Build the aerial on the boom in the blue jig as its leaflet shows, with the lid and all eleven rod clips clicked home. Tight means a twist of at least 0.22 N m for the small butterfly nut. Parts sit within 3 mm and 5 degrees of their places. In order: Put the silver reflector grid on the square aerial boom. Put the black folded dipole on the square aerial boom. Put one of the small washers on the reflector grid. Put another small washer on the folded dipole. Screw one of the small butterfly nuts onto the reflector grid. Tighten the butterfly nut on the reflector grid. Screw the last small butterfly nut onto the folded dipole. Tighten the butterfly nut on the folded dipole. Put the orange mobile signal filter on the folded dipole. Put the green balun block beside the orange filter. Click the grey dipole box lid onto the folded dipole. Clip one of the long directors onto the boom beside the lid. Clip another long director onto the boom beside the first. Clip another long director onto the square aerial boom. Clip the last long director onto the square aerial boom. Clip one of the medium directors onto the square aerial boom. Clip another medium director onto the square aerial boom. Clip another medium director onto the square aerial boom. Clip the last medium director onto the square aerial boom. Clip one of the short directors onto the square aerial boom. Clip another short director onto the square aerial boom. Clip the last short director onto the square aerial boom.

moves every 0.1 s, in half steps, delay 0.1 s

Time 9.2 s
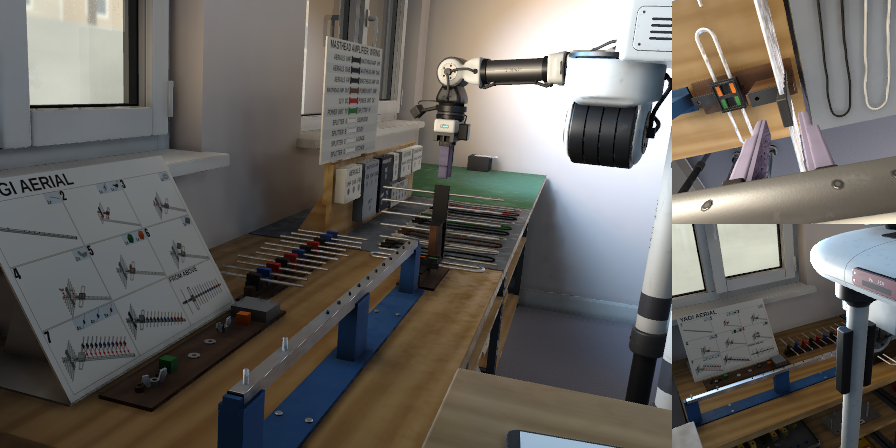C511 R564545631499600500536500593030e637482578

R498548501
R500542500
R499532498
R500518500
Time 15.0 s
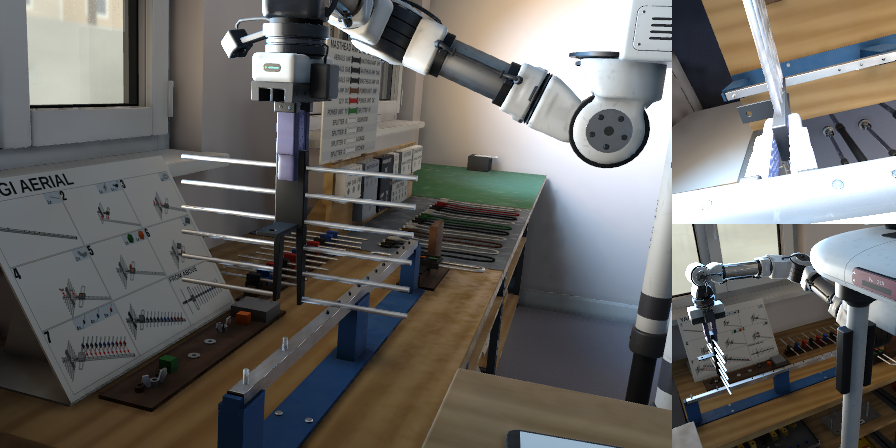C511 R486522431501600500535499594012e516474515

R478538451
R487524480
R494510495
hold
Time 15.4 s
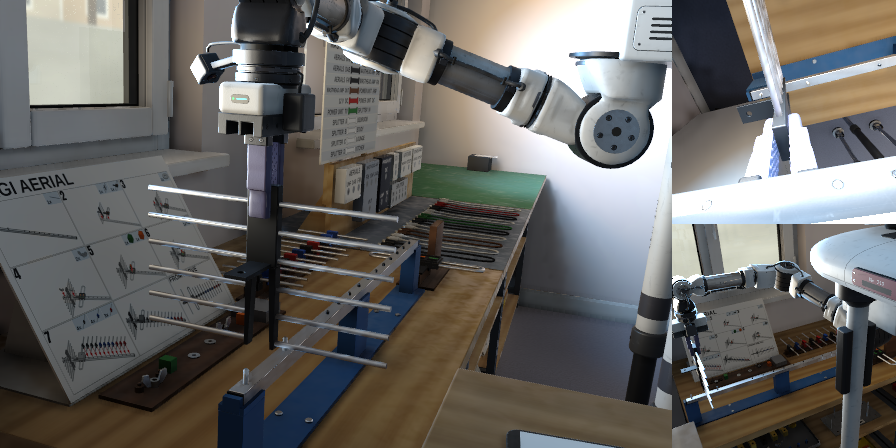C511 R481529419500600500536500593012e513478502

hold
R509514498500498500500
R516530495
R515548496500498500500
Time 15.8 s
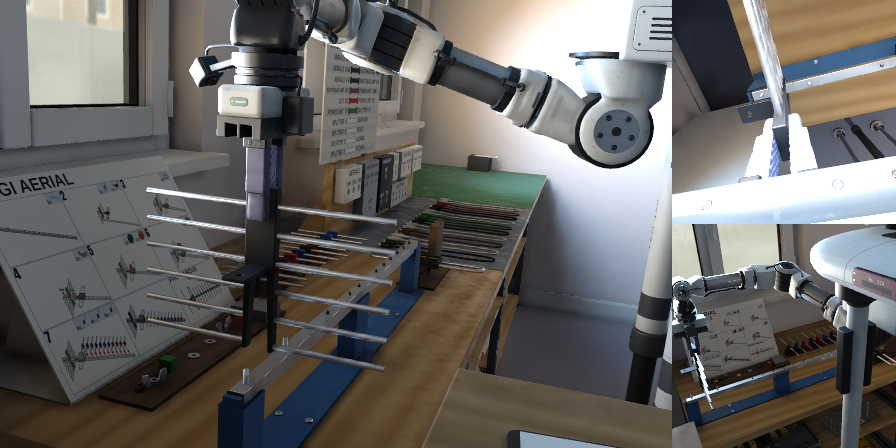C511 R482530419500600500536500593012e513479503

R504558499
R501564502
R500564500
R500556500
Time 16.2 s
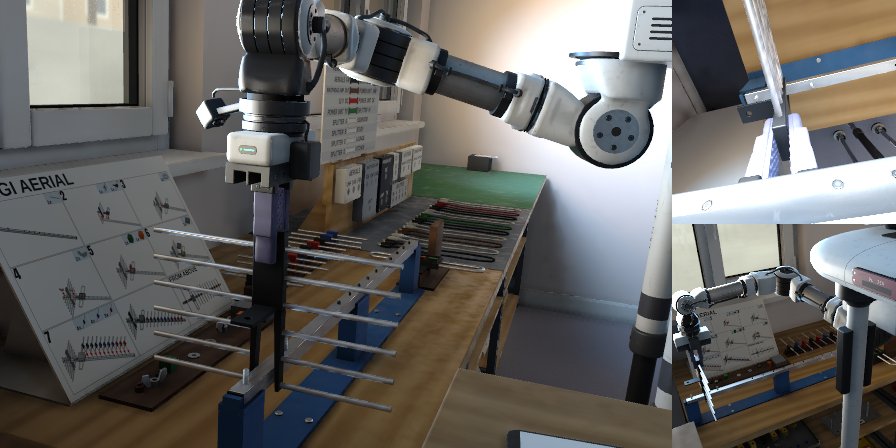C511 R483541418500600500535500594012e511483504

R500544500
R500522500
hold
R501498502
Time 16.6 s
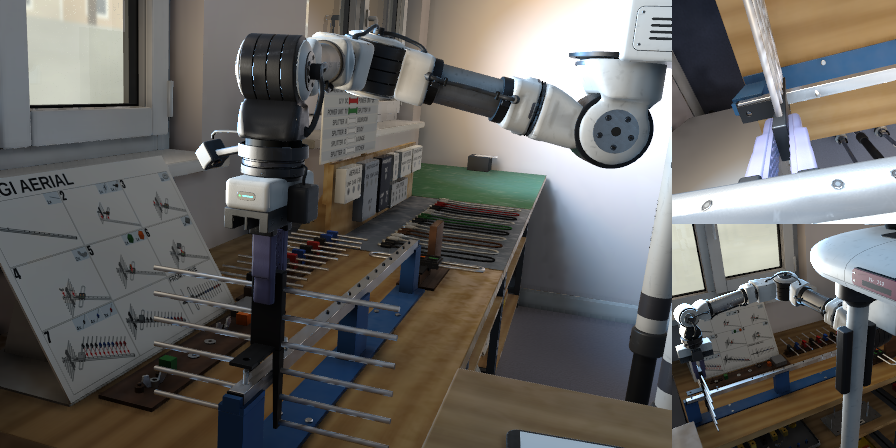C511 R483551418500600500535500594012e510488504

hold
R500500500
R499504498
R500510500
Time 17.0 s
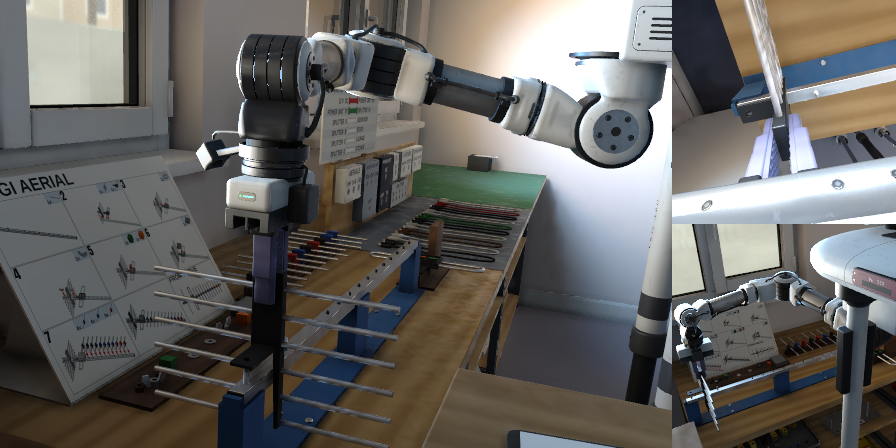C511 R484551418500600500535500594012e511488504

R500512500
R500512500
R500512500
R500512500
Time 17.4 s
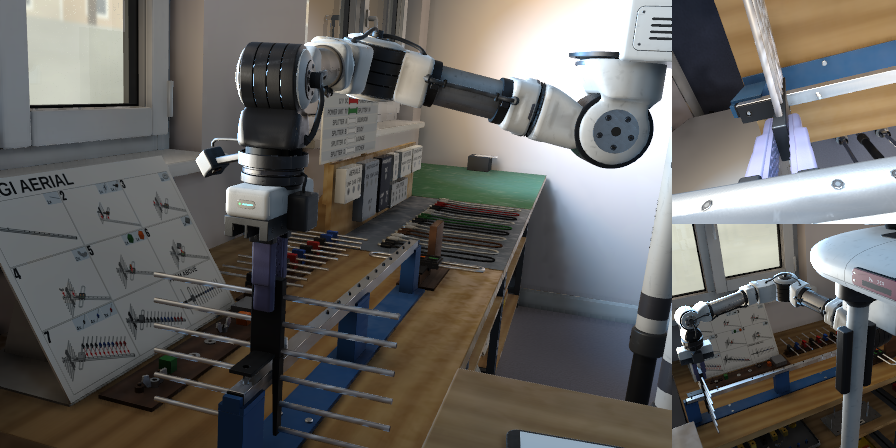C511 R483553418500600500535500594012e510489504

R500512500
R500512500
hold
hold
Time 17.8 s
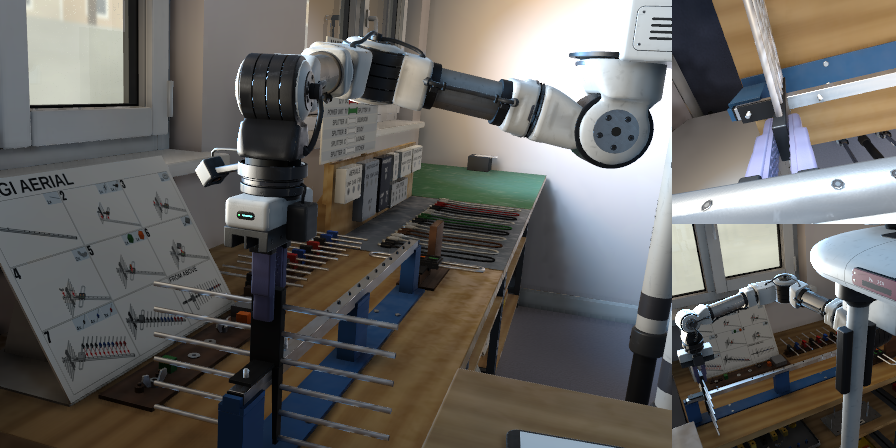C511 R483555418500600500535500594012e510490504

hold
R501500502500500500515
hold
R500500500
hold
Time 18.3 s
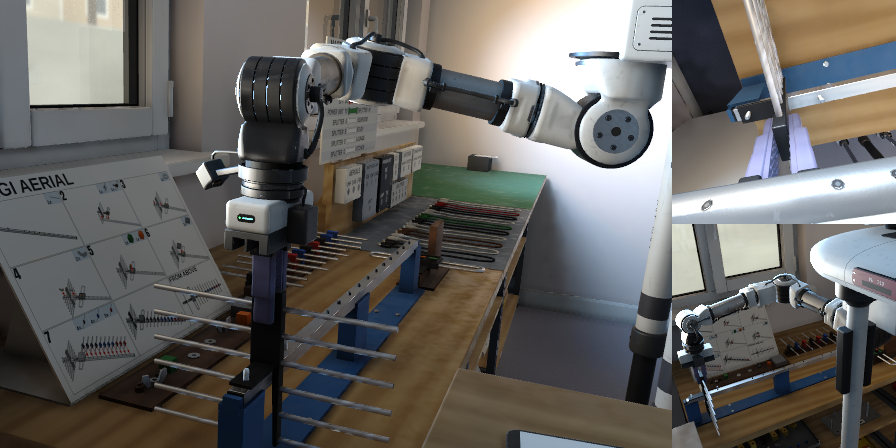C511 R484556418500600500535500594012e510490504

hold
hold
hold
hold
R500488500
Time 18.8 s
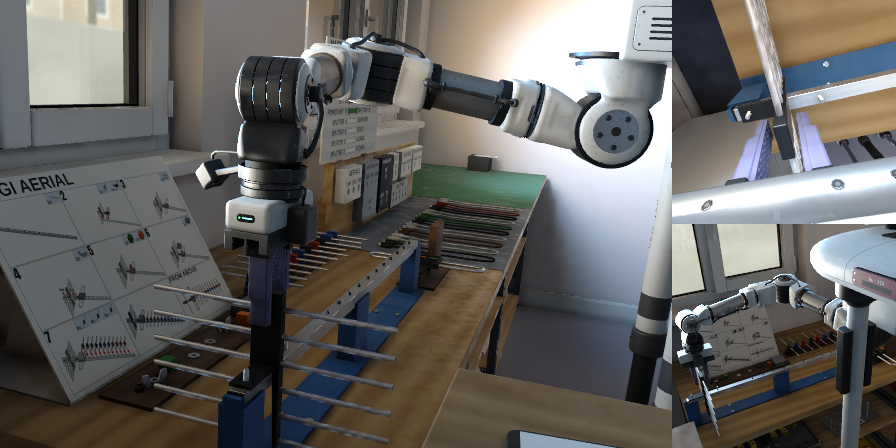C511 R484556418500600500535500594027e510490504

R500472500
R500458500
R501452502
R504448512
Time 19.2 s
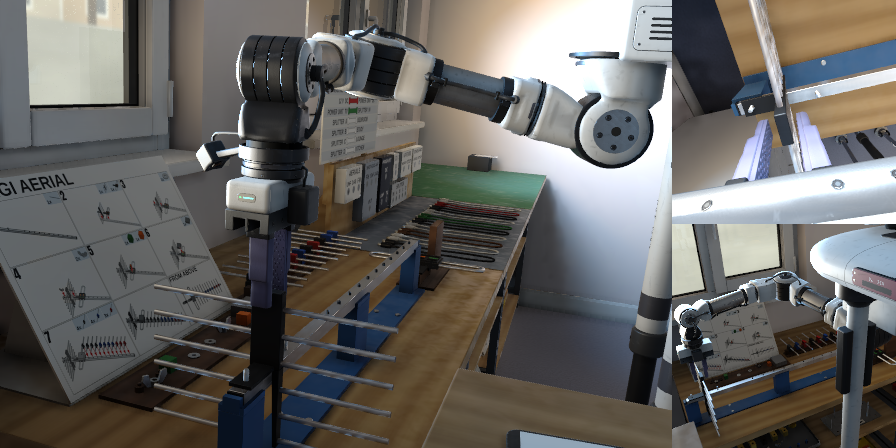C511 R484550418500600500535500594027e510488504

R511450527500500500540
R521456557500500500540
R533462588500500500540e520480588
R540472608500500500540
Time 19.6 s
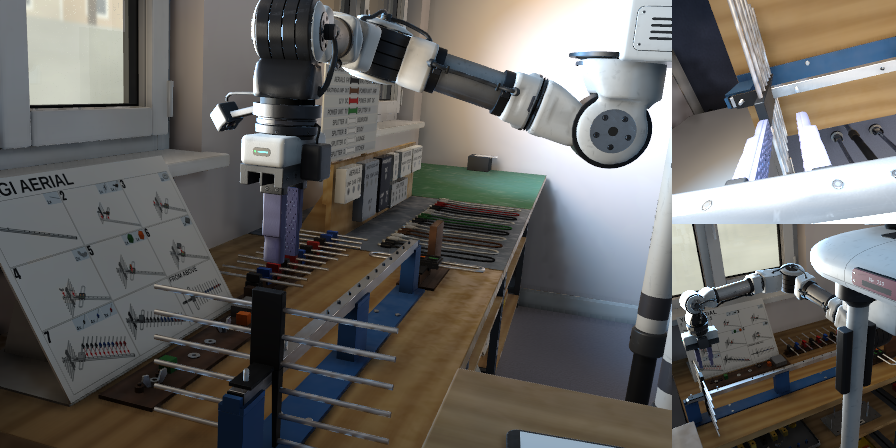C511 R487540427500600500535500594029e512482510

R546482616499500498532
R547492620500500497500
R547496620
R547500620
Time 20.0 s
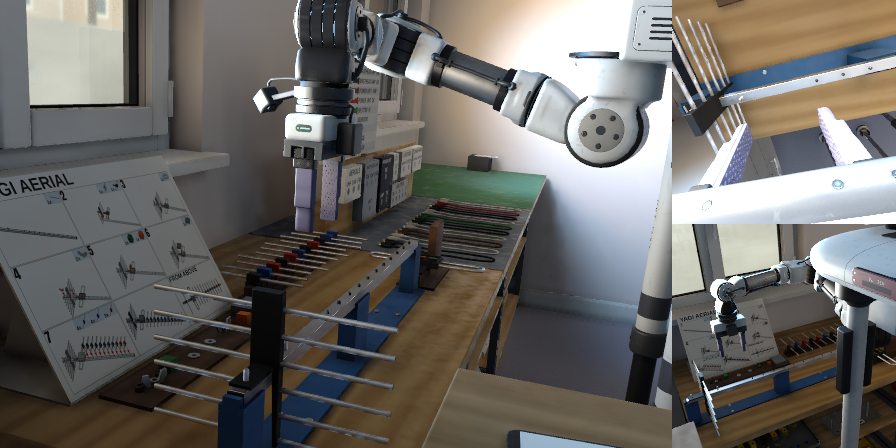C511 R496536451500600500535501594068e520479534

R547504620e573510611
R547508620e581518609
R547508620e591518602
R547510620e600520594
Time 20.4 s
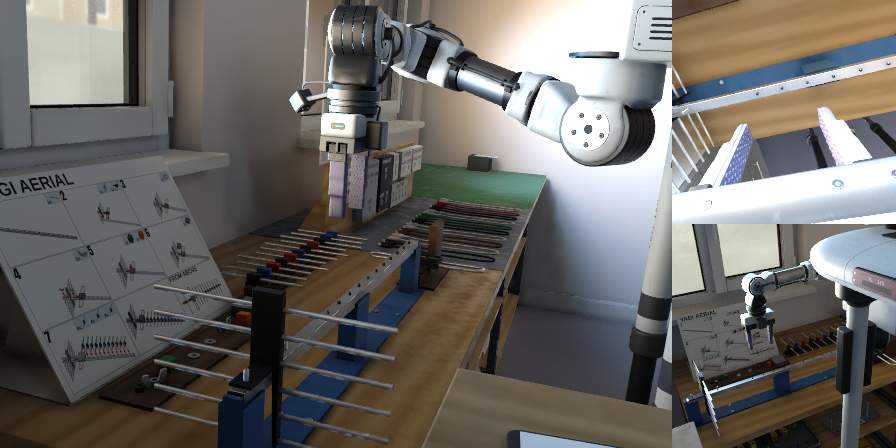C511 R505537476499600500535501594068e535480558

R547512620
R546516619
R546516619
R546518619499500498500
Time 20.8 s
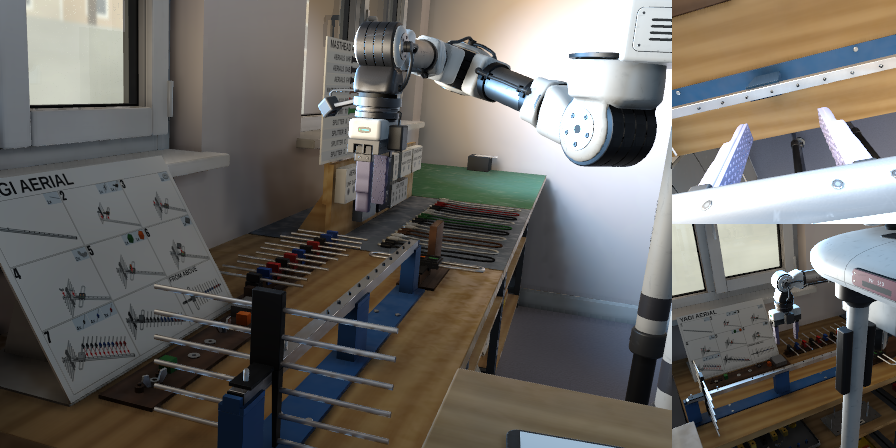C511 R515540501500600500535500594068e558485576

R546518619e632540547
R545520617e635542538
R545522617e630538521
R545524617e630536511
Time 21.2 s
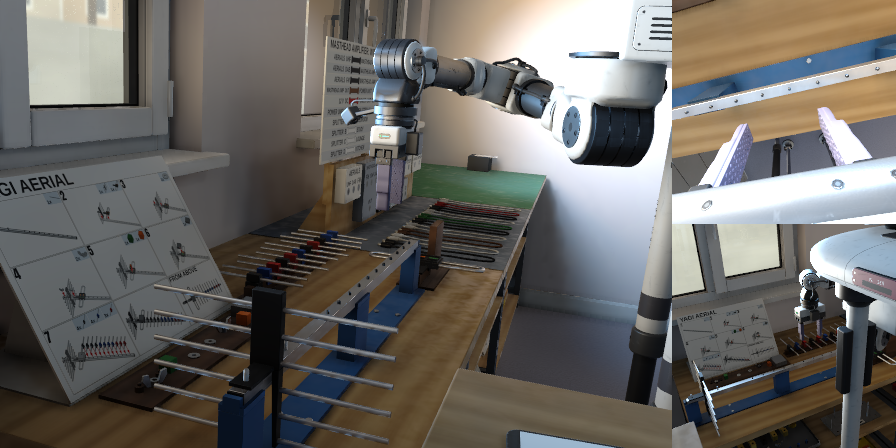C511 R524544526500600499535501594068e586493587

R546526616e624538501
R546528616e614534491
R543528615
R542530617500502500500
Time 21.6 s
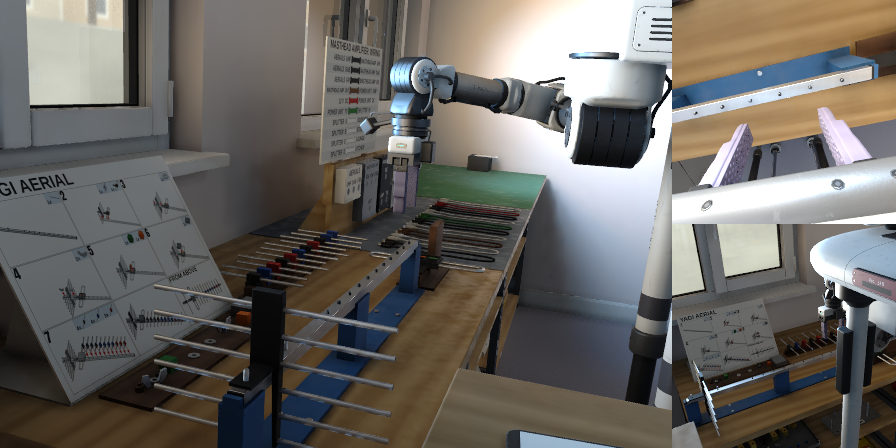C511 R534549550500600500535500594068e612501588

R543534615
R543538615
R541542612
R541546610
